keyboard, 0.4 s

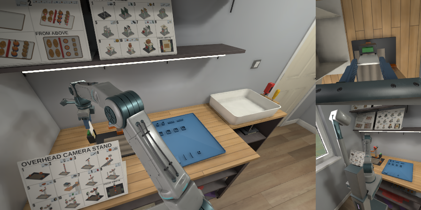R -400 504 510, -13 99 -4, -27 0 96, 49. Base. Camera 774, 0 59 81, 100 0 0

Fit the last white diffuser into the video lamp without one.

> f4 x10
